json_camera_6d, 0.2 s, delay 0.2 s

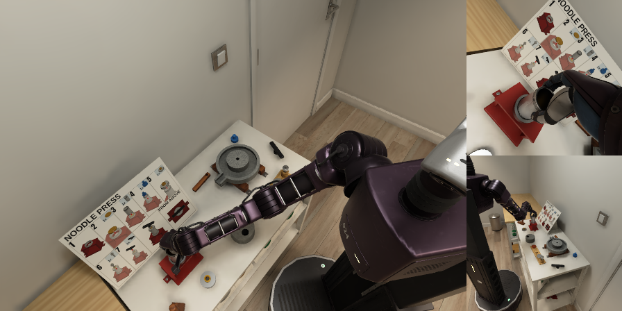R -206 328 955, 6 60 80, -88 -34 32, 42, tips 12 12 105, 20 66 105, 5 66 105, -8 34 48, -18 34 44. Base. Camera 1097, -7 -59 -80
{"arm": {"position": [-0.206, 0.328, 0.955], "rotation": [-0.464, 0.727, -0.507, -0.884, -0.338, 0.324], "gripper": 0.042, "thumb": [0.012, 0.012, 0.105], "index": [0.020, 0.066, 0.105], "middle": [0.005, 0.066, 0.105], "ring": [-0.008, 0.034, 0.048], "little": [-0.018, 0.034, 0.044]}, "base": [0.000, 0.000, 0.000]}

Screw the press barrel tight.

{"arm": {"position": [-0.206, 0.327, 0.955], "rotation": [-0.541, 0.698, -0.469, -0.838, -0.401, 0.370], "gripper": 0.053, "thumb": [0.013, 0.005, 0.105], "index": [0.021, 0.073, 0.105], "middle": [0.005, 0.073, 0.105], "ring": [-0.008, 0.033, 0.049], "little": [-0.018, 0.033, 0.044]}, "base": [0.000, 0.000, 0.000]}
